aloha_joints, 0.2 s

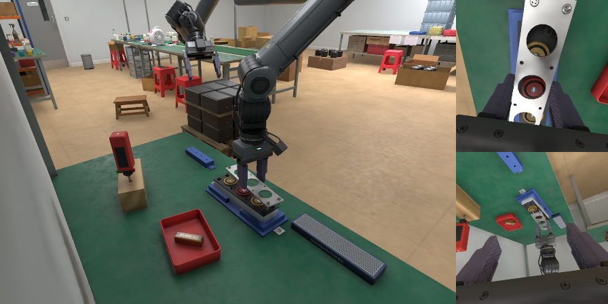R joints 24 27 -51 125 -71 -39 64, 304 54 312, 11 64 -76, -98 18 0, 94. L joints 56 66 -104 91 -45 -14 22, 346 439 102, 0 0 -100, 100 2 0, 49. Torso joints 643. Base. Camera 685 951 515, -41 -78 -47, -88 47 -2
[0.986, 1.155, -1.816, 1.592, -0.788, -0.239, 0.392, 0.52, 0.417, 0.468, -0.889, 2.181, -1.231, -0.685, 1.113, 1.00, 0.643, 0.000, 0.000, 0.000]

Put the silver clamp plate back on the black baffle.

[0.963, 1.099, -1.784, 1.577, -0.808, -0.267, 0.557, 0.42, 0.416, 0.467, -0.890, 2.181, -1.230, -0.686, 1.112, 1.00, 0.643, 0.000, 0.000, 0.000]
